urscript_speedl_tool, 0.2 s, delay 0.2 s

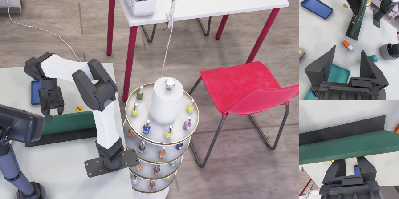R -207 1182 757, 3 99 -11, -97 0 -26, 31. L -431 1145 688, 79 56 24, 40 -18 -90, 75. Camera 2046, 10 80 60, 99 -13 0

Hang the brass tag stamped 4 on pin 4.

speedl(in_tool([-0.025, 0.002, -0.001, 0.01, 0.00, 0.01]), a=5) # right
rq_move(161) # right
speedl(in_tool([0.000, 0.000, 0.000, 0.00, 0.00, 0.00]), a=5) # left
rq_move(0) # left
